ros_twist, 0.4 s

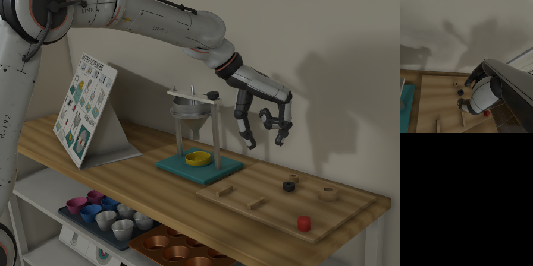R 693 284 134, 0 1 -100, 97 -24 0, 26, tips 21 34 176, 22 99 178, 9 62 105, -14 57 93, -30 56 85. Camera 171 -675 539, 33 88 -33, 92 -37 -8

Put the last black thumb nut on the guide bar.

twist: {linear: {x: 0.044, y: -0.114, z: -0.113}, angular: {x: 0.01, y: 0.02, z: -0.21}}
gripper: {position: 0.026}
thumb: {thumb_x: 0.000, thumb_y: 0.000, thumb_z: 0.000}
index: {index_x: 0.000, index_y: 0.000, index_z: 0.000}
middle: {middle_x: 0.000, middle_y: 0.000, middle_z: 0.000}
ring: {ring_x: 0.000, ring_y: 0.000, ring_z: 0.000}
little: {little_x: 0.000, little_y: 0.000, little_z: 0.000}
